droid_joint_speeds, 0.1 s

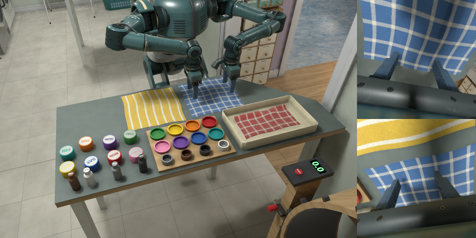R joints 107 39 -112 117 -83 75 -4, 392 -136 49, 1 -1 -100, -98 19 -1, 69. L joints 88 22 -90 100 88 -90 -23, 423 37 45, -1 0 -100, -98 20 1, 70. Torso joints 292. Base. Camera 1304 -638 822, -67 32 -67, 44 90 -2

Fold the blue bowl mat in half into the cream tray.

[-0.09, -0.02, -0.05, 0.01, -0.11, -0.07, 0.04, 0.37, -0.08, 0.00, -0.05, 0.01, -0.09, 0.07, 0.01, 0.36, 0.000, 0.000, 0.000, 0.00]
